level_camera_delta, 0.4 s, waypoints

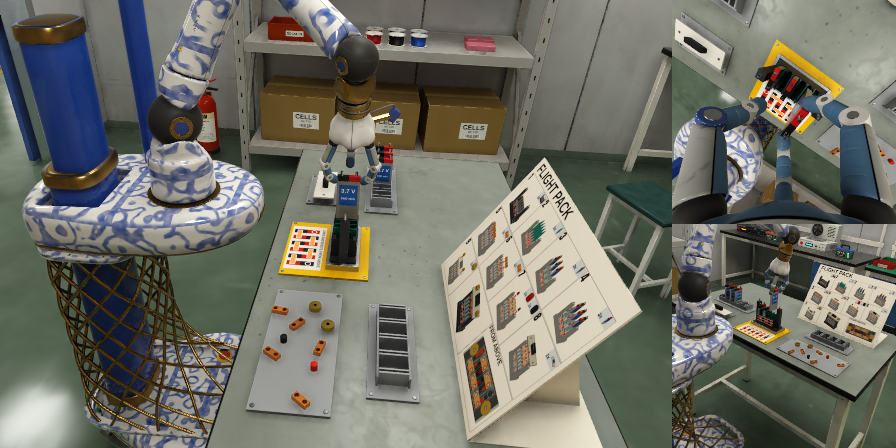R 46 460 940, 1 96 27, -5 27 -96, 48, tips 0 -31 147, 28 16 147, -29 16 147. Base. Camera 658, 2 53 85, 100 -4 0

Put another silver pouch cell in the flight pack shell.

R499511497499500500485t500500500i481497494m519497494 B500500500
